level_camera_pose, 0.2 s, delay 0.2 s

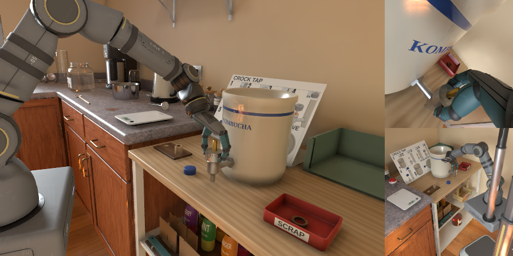R 64 247 599, 0 100 0, 70 0 -72, 43, tips 13 11 104, 20 67 105, 4 66 105. Base. Camera 1203, 1 28 96, 100 -3 0
R516562400500600500570500428043t500500500i500500500m500500500 B500500500

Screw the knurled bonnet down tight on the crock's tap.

R516562400500600500600500504051t500496500i500504500m500505500
